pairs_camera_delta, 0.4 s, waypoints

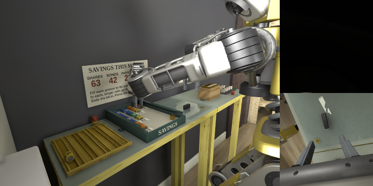R 284 -24 863, 6 97 25, -65 -15 74, 61. L -8 67 892, 1 95 32, 78 -21 60, 30. Base. Camera 1125, -5 -97 -25

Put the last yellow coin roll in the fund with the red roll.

R: position x=+0 y=+0 z=+0 | L: position x=-9 y=-35 z=-24 | base forward=+0 left=+0 turn_left=+0.0
